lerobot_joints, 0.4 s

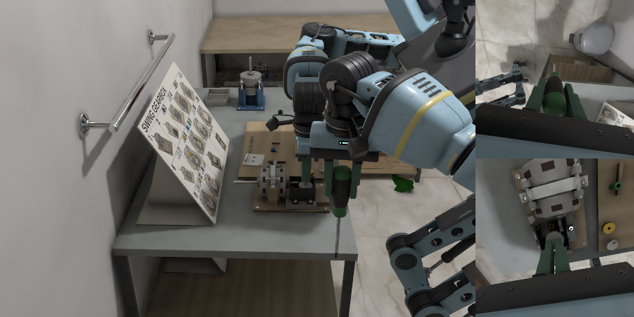R joints 133 4 -96 90 -81 84 89, 466 58 79, 0 0 -100, -6 -100 0, 4. L joints 157 66 -97 111 111 -107 126, 441 349 236, -1 0 -100, 98 -19 -1, 32. Torso joints 289. Base. Camera 596 1053 721, 3 -86 -51, -100 -2 -3
{"right_j1.pos": 133.4, "right_j2.pos": 3.8, "right_j3.pos": -96.3, "right_j4.pos": 90.4, "right_j5.pos": -80.9, "right_j6.pos": 84.5, "right_j7.pos": 89.0, "right_grip.pos": 4, "left_j1.pos": 156.9, "left_j2.pos": 65.7, "left_j3.pos": -97.1, "left_j4.pos": 110.5, "left_j5.pos": 111.2, "left_j6.pos": -106.8, "left_j7.pos": 125.9, "left_grip.pos": 29, "t1.pos": 289.0, "forward.pos": 0.0, "left.pos": 0.0, "turn_left.pos": 0.0}

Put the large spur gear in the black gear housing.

{"right_j1.pos": 132.7, "right_j2.pos": 3.7, "right_j3.pos": -96.9, "right_j4.pos": 90.4, "right_j5.pos": -81.6, "right_j6.pos": 83.8, "right_j7.pos": 89.1, "right_grip.pos": 0, "left_j1.pos": 156.9, "left_j2.pos": 65.7, "left_j3.pos": -97.1, "left_j4.pos": 110.5, "left_j5.pos": 111.2, "left_j6.pos": -106.8, "left_j7.pos": 125.9, "left_grip.pos": 0, "t1.pos": 289.0, "forward.pos": -0.2, "left.pos": 0.0, "turn_left.pos": 0.0}
